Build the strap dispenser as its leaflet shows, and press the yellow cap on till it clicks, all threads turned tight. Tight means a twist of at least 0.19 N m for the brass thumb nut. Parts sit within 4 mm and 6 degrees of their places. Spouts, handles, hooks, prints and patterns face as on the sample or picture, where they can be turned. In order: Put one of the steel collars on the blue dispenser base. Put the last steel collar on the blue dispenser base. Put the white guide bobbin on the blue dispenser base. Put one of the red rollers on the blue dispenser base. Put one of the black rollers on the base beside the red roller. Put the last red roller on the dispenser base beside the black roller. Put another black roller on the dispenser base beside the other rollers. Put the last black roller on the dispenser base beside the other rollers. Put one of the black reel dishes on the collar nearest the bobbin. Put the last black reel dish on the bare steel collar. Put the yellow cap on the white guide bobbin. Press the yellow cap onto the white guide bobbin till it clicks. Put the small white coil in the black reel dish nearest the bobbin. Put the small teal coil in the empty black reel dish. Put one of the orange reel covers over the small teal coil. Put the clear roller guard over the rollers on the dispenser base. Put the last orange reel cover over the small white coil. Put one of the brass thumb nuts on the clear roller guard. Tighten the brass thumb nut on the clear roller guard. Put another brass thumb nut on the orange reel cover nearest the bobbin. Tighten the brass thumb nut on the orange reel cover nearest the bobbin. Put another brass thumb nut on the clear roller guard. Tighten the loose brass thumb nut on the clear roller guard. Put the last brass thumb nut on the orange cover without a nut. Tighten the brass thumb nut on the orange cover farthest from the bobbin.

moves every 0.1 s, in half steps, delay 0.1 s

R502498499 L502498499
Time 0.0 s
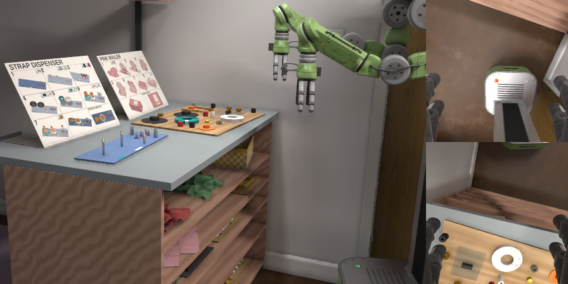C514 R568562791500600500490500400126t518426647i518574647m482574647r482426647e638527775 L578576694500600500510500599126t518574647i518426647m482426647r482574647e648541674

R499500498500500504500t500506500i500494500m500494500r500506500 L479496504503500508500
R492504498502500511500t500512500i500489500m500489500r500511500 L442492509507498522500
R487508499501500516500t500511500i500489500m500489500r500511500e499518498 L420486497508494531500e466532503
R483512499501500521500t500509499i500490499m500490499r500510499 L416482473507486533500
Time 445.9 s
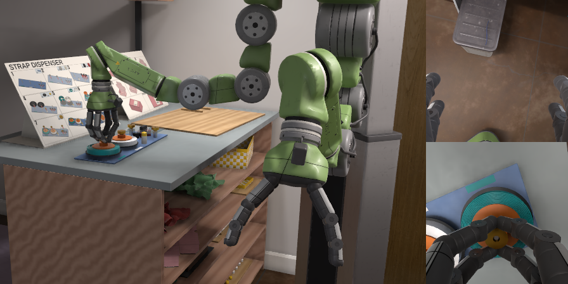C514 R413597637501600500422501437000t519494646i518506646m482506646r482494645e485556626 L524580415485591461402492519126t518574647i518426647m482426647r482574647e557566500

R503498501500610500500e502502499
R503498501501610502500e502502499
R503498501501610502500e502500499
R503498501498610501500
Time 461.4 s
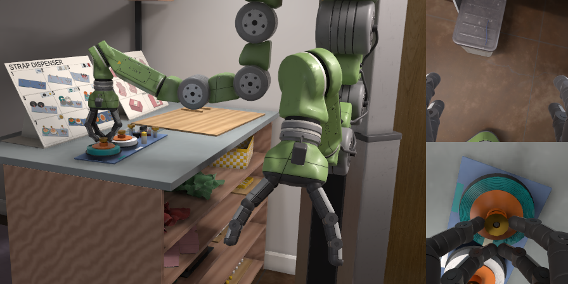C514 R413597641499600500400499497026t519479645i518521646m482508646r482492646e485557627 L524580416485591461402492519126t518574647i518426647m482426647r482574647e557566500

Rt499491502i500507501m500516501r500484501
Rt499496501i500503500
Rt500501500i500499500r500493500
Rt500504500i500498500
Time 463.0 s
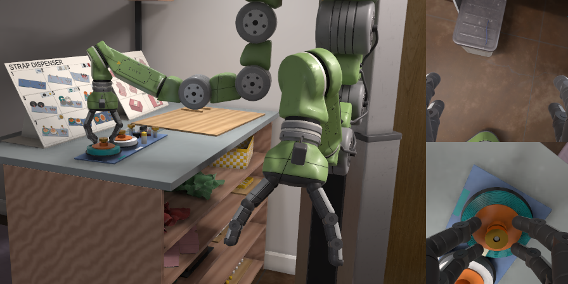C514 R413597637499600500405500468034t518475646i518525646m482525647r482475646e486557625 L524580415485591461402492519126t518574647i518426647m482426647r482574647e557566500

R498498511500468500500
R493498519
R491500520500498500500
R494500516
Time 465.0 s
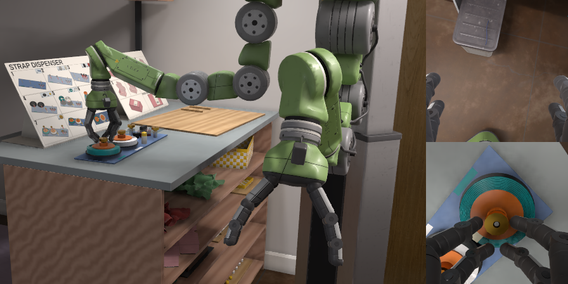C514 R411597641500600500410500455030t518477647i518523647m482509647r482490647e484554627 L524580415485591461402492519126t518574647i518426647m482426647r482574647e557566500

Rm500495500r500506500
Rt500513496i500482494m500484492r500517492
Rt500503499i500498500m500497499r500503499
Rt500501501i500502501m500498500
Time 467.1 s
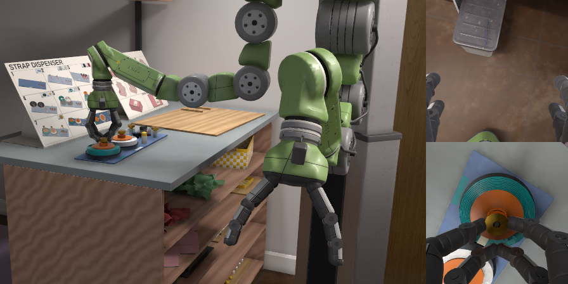C514 R412597641500600500402500479019t517483645i518518645m482505646r482496646e485556627 L524580415485591461402492519126t518574647i518426647m482426647r482574647e557566500

R503498501500518500500
R506498501500532500500
R506496501500524500500
hold
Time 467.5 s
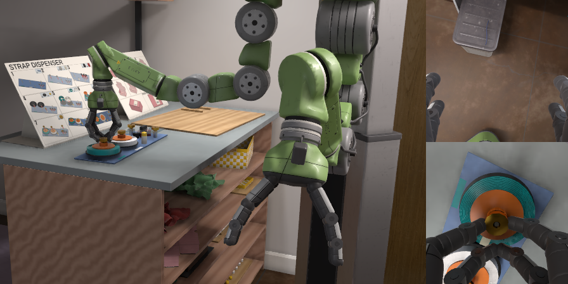C514 R412597641500600500400500492019t517483645i518518645m482505646r482496646e485557627 L524580415485591461402492519126t518574647i518426647m482426647r482574647e557566500

hold
Ri499458473
Ri499458473
Ri498458473
Rt502530484i498458474
Ri498458474
Ri498458473
Ri498458473
Ri498458473
Ri498458473
R500496500498498501500i498458473
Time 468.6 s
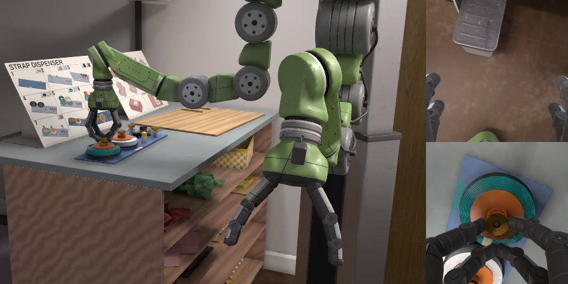C514 R412597641500600501400500493019t517483645i518518645m482505646r482496646e485557627 L524580415485591461402492519126t518574647i518426647m482426647r482574647e557566500

R498496501498488501500i497458473
R498496501500486500500t501516493i498476490m500476486r500525486
R500496500500492500500t499500500i500500501m500499500r500501500
Rt499499500i500501500m500501500r500499500
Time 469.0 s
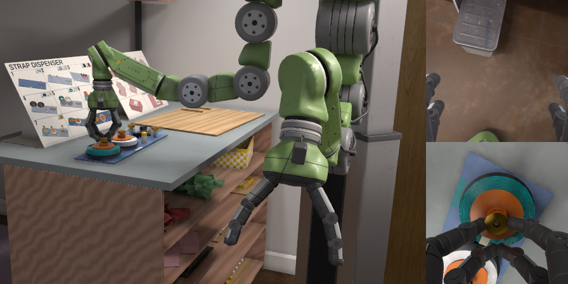C514 R412597641500600500401500484021t517481646i518518646m482506647r482495647e485556627 L524580415485591461402492519126t518574647i518426647m482426647r482574647e557566500

Rt500499500i500501500m500501500
Rt500499499i500501499m500501499r500499499
Rt500498499i500502499m500501499r500498499
Rt501491500i500509500m500511500r500488500
Rm500517500r500483500
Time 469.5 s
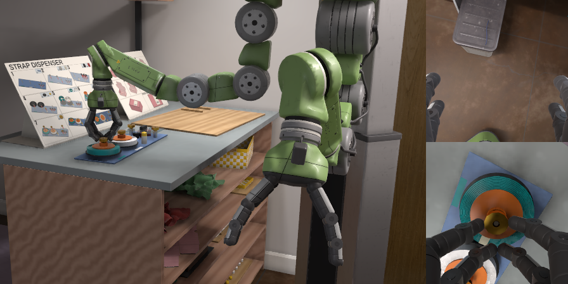C514 R412597641500600500401500484030t517476645i518523646m482510646r482490646e485556627 L524580415485591461402492519126t518574647i518426647m482426647r482574647e557566500

Rt501495501i500506501r500485500
Rt501500501i500501501
Rt501503500i500498500
Rt501504500i500497500
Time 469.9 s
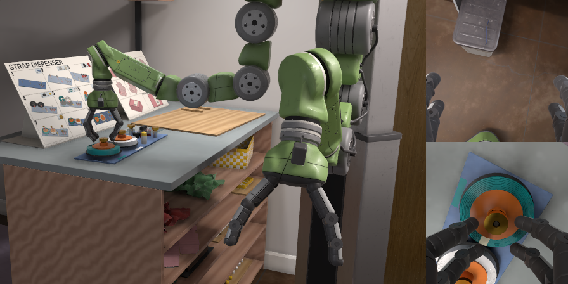C514 R412597641500600500401500484037t518474646i518527646m482525647r482475646e485556627 L524580415485591461402492519126t518574647i518426647m482426647r482574647e557566500

hold
Rt500501500
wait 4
R503500501
hold
hold
hold
R501484502t500494500i500506500m500507500r500494500
R500466500t500497500i500503500m500504500r500497500
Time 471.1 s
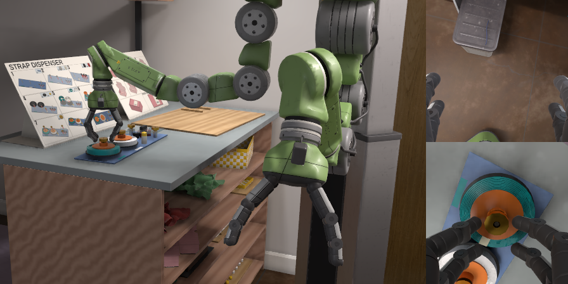C514 R412597641500600500401500484035t518475646i518526646m482525647r482475646e485556627 L524580415485591461402492519126t518574647i518426647m482426647r482574647e557566500

R500446500506494501500t500492500i500507500m500508500r500492500
R499434498508486502500t500489500i500511500m500511500r500489500
R498440497511478502500t500485500i500516500m500515500r500484500
R498454497517474504500t500483500i500518500m500518500r500482500
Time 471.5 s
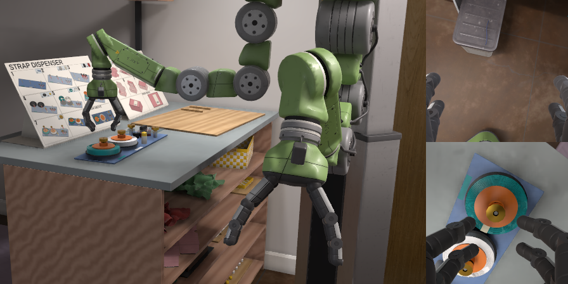C514 R411585641498600504403499477056t519463646i518536647m482536647r482465647e484548626 L524580415485591461402492519126t518574647i518426647m482426647r482574647e557566500

R496466498518472505500t500486500i500515500m500515500r500485500
R496472498516472506500
R496474498514474508500
R498476497514474508500
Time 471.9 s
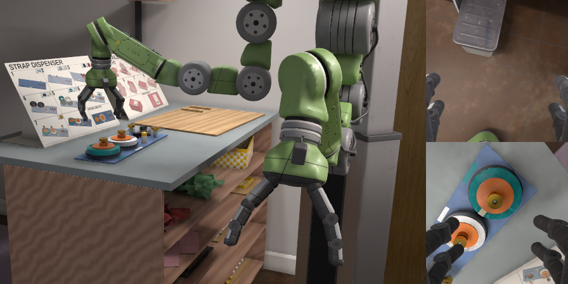C514 R410578640492598516410500457089t519447646i518552647m482552647r482448647e486546623 L524580415485591461402492519126t518574647i518426647m482426647r482574647e557566500

R499476498515474509500
R499478498513476509500
R499482498510480508500
R501486497509484506500
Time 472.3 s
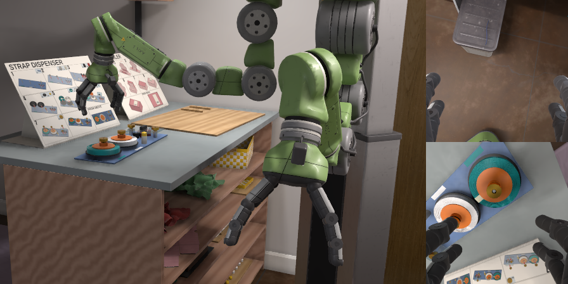C514 R409573640482596523419500441090t519447646i518553647m482553647r482447647e489548621 L524580415485591461402492519126t518574647i518426647m482426647r482574647e557566500

R502492499505488504500
R500494500504492502500
R501496502
Re507490500
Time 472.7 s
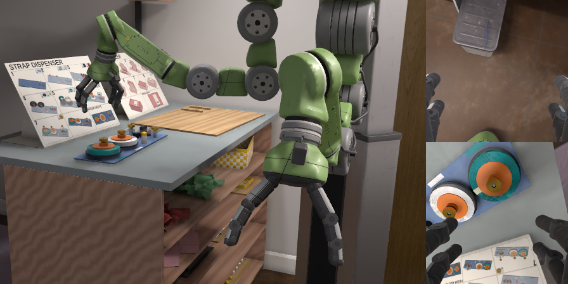C514 R409571640478594526424500434090t519447646i518553647m482553647r482447647e491548621 L524580415485591461402492519126t518574647i518426647m482426647r482574647e557566500

hold
hold
hold
hold
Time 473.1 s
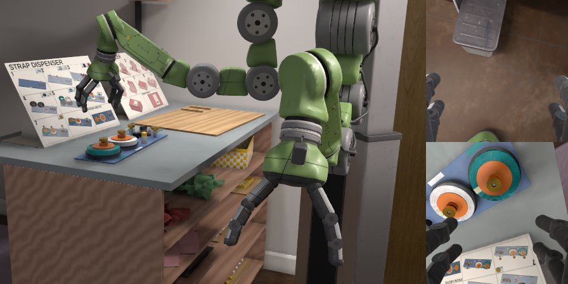C514 R409571640478594526424500435090t519447646i518553647m482553647r482447647e491548621 L524580415485591461402492519126t518574647i518426647m482426647r482574647e557566500

hold
hold
hold
hold
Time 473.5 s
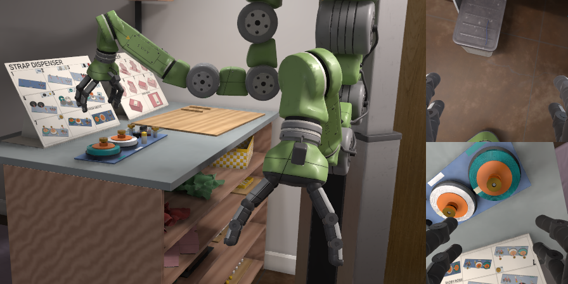C514 R409571640478594526424500435090t519447646i518553647m482553647r482447647e491548621 L524580415485591461402492519126t518574647i518426647m482426647r482574647e557566500

hold
hold
hold
hold
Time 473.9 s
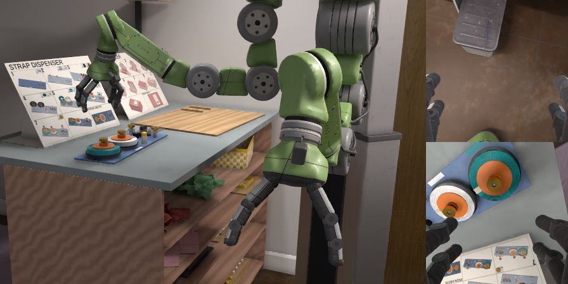C514 R409571640478594526424500435090t519447646i518553647m482553647r482447647e491548621 L524580415485591461402492519126t518574647i518426647m482426647r482574647e557566500

done
